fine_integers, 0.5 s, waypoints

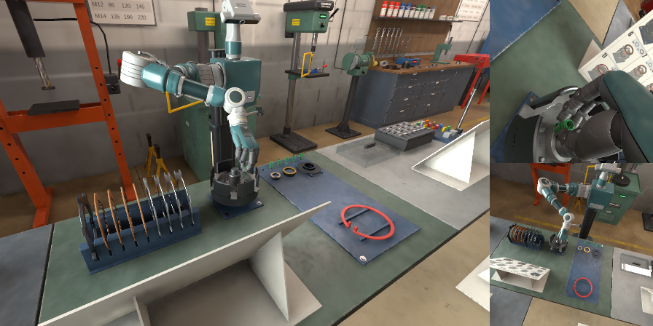R 522 -207 119, 1 -18 -98, 100 5 0, 6, tips 15 35 124, 24 56 126, 6 56 125, -10 43 56, -22 42 51. Base. Camera 1119 -559 524, -75 44 -49, 50 87 2
52247,-20665,11866,20735,21774,-1842,557,1486,3543,12405,2417,5591,12566,647,5610,12452,-979,4254,5616,-2191,4154,5083,0,0,0

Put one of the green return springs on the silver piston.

52200,-20622,10414,20748,21744,-1796,0,1587,4243,12205,2331,5183,12365,564,5308,12352,-1074,4242,5626,-2129,4076,5154,-1,1,0
